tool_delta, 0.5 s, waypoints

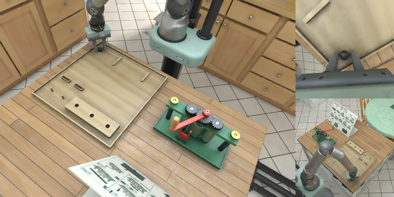R -176 697 803, 0 100 0, -89 0 -46, 35. Base. Camera 718, 8 81 58, 99 -10 0

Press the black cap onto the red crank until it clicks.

R500500500500500500465 B500500500
